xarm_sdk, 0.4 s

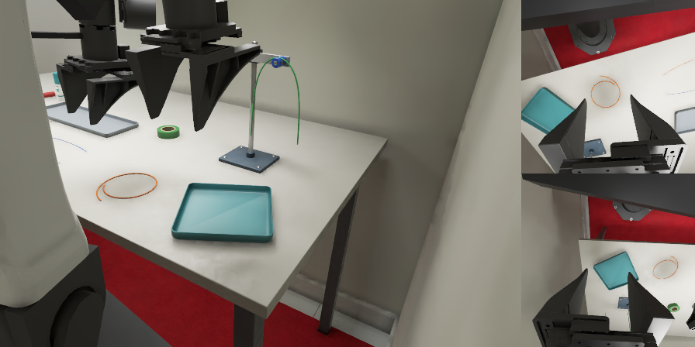R 287 -192 243, 9 -2 -100, -8 100 -3, 69. L 322 104 170, -5 3 -100, 2 100 3, 75. Camera 33 -506 373, 72 53 -46, 61 -79 5
right.set_servo_cartesian([287.3, -192.1, 243.1, -178.5, 4.8, -175.5])
right.set_gripper_position(782)
left.set_servo_cartesian([321.9, 104.0, 170.0, 178.5, -3.0, 178.8])
left.set_gripper_position(850)

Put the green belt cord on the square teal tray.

right.set_servo_cartesian([345.5, -183.2, 245.8, -173.1, 17.5, -167.4])
right.set_gripper_position(667)
